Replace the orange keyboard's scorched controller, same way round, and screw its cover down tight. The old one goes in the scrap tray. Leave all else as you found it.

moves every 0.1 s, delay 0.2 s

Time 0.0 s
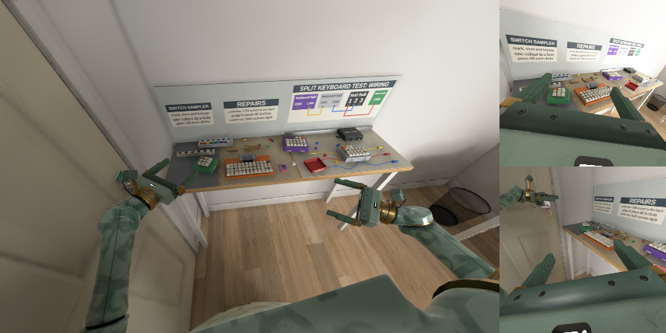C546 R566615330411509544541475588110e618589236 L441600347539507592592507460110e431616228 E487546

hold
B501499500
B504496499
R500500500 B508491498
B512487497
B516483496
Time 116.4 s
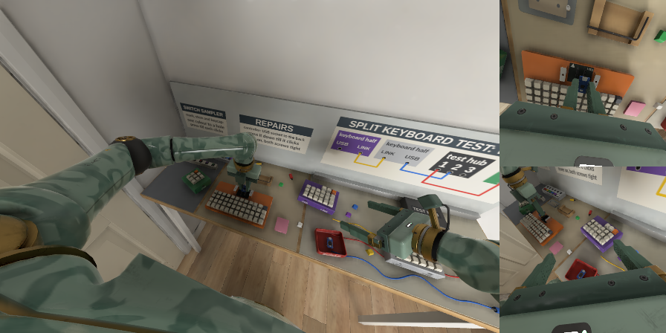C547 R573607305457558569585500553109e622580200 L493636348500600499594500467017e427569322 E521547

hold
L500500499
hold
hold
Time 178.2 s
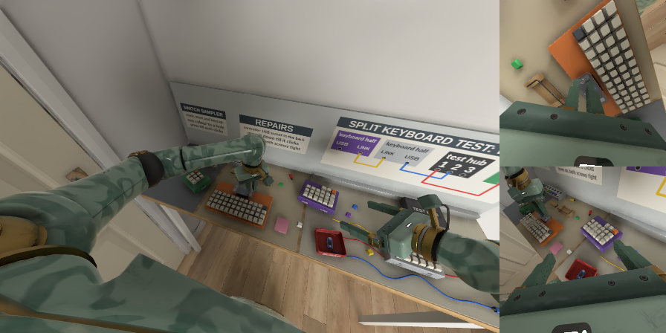C547 R572607305457558569585500553109e622580200 L500635346500600500418500443014e433576319 E521547

L500500500500490500500
L500500500
hold
hold
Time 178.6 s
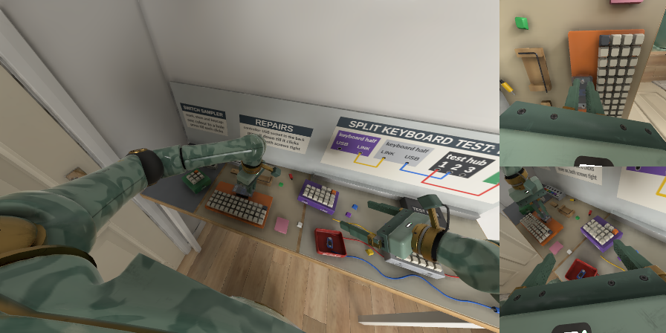C547 R572607305457558569585500553109e622580200 L500635346500600501444500417014e433576320 E521547

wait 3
L500501500
L500504500
L500507499
L500508499
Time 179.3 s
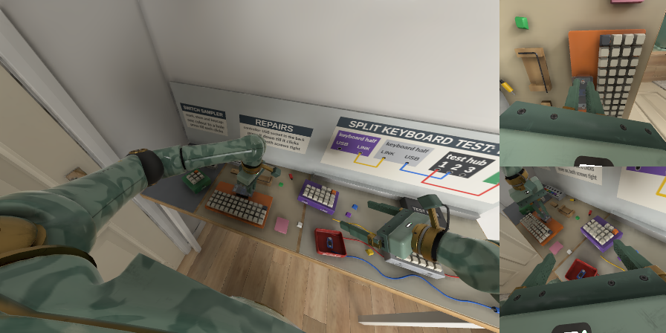C547 R572607305457558569585500553109e622580200 L500635346500600501444500417014e433576319 E521547

L499506500
L499503500
L500501500
hold
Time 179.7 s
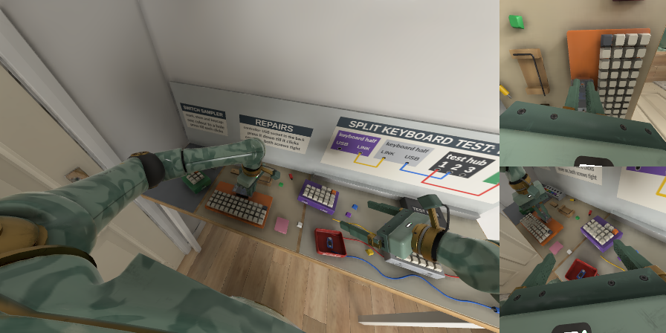C547 R572607305457558569585500553109e622580200 L500638346500600501444500417014e433577319 E521547

hold
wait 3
L500500500499523500487
L500500500499546500500
L500500499500553500500
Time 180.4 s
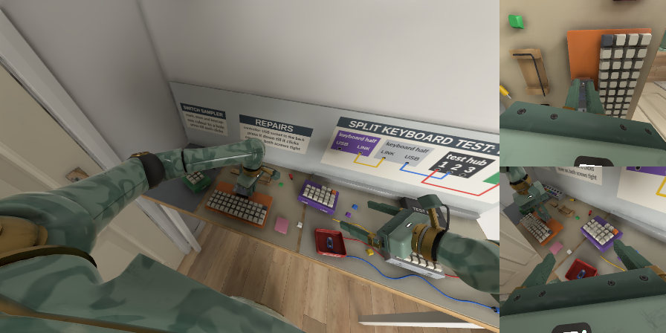C547 R572607305457558569585500553109e622580200 L500639346500600500440500420014e433578319 E521547

L500499500500553500500
L500499500500554500500
L500499500500554500500
L500499500499553500500e500505497
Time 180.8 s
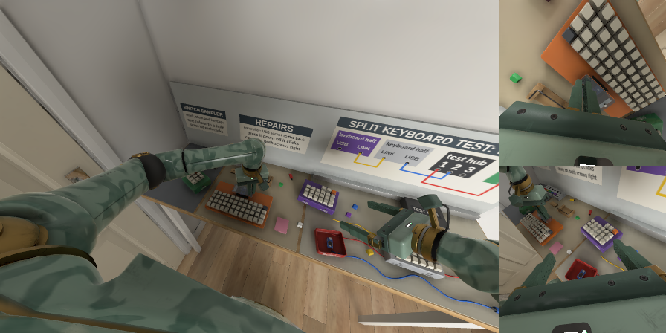C547 R572607305457558569585500553109e622580200 L500639346499600501400499499006e433578318 E521547

L500499500499553500500
L500499500500554500500
L500499500500554500500
L500499500500554500500
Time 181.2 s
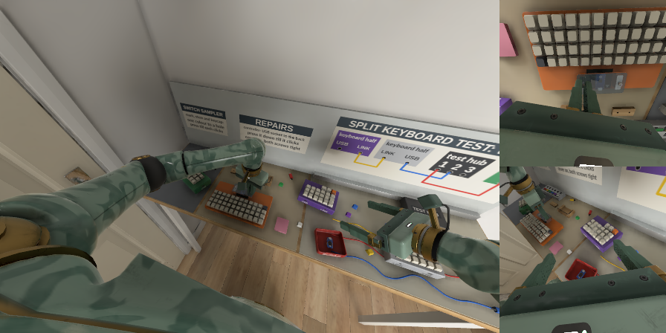C547 R572607305457558569585500553109e622580200 L500639346499600500431499572006e434580317 E521547

L500499500500554500500
L500499500500553500500
L500499500500553500500
L500499500500554500500
